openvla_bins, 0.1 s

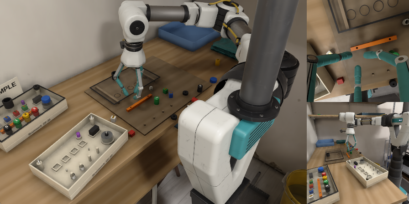R -80 -33 999, -7 73 68, 100 5 6, 28, tips 0 -21 200, 17 10 200, -18 10 199. Base. Camera 711, 0 -77 -64

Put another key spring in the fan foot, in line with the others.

136 119 142 130 121 123 41 128 128 128 128 128 128 128 128 128 128 128 128
